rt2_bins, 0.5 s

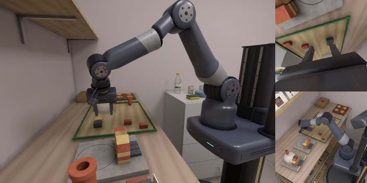R 583 -103 119, -3 -43 -90, 100 -8 0, 52. Base. Camera 592 465 335, -27 -94 -22, -96 28 -1

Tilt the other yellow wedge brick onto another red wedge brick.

0 147 46 104 129 128 124 134 128 128 128
